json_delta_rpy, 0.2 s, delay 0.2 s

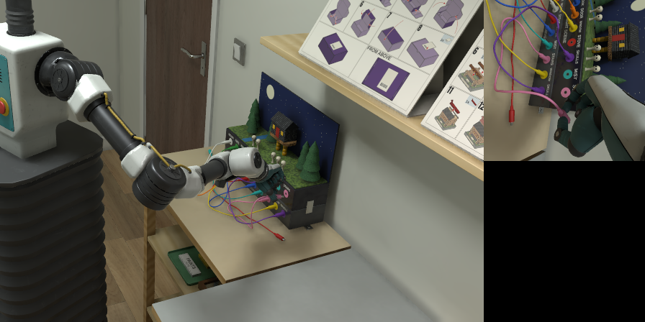R 445 -528 139, 34 -49 -80, 82 58 -1, 2, tips 18 34 107, 19 55 110, 7 45 63, -10 43 56, -22 42 51. Base. Camera -877 -1298 1067, 73 50 -47, 60 -80 8

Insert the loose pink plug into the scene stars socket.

{"arm": {"position": {"x": 12.3, "y": 9.9, "z": -6.2}, "rotation": {"roll": -0.2, "pitch": -0.3, "yaw": 9.1}, "grip": 0.00}}
